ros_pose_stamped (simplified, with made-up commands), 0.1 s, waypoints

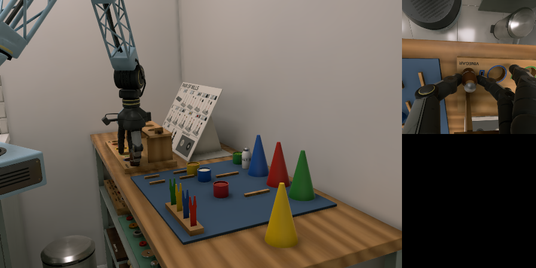R 606 56 56, 3 5 -100, 52 86 6, 27, tips 0 -26 176, 30 96 176, 0 24 178, -30 95 176. Base. Camera -261 -901 411, 78 59 -22, 60 -80 -4
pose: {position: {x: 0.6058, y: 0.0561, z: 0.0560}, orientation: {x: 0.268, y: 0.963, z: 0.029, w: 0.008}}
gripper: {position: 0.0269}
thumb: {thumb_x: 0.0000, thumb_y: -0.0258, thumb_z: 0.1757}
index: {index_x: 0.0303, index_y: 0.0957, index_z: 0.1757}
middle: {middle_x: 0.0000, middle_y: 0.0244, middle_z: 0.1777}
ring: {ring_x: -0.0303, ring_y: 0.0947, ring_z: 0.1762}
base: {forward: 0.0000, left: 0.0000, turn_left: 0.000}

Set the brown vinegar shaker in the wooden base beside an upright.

pose: {position: {x: 0.6059, y: 0.0562, z: 0.0552}, orientation: {x: 0.275, y: 0.961, z: 0.030, w: 0.007}}
gripper: {position: 0.0313}
thumb: {thumb_x: 0.0000, thumb_y: -0.0282, thumb_z: 0.1759}
index: {index_x: 0.0303, index_y: 0.0955, index_z: 0.1758}
middle: {middle_x: 0.0000, middle_y: 0.0273, middle_z: 0.1781}
ring: {ring_x: -0.0303, ring_y: 0.0943, ring_z: 0.1764}
base: {forward: -0.0001, left: 0.0000, turn_left: 0.000}
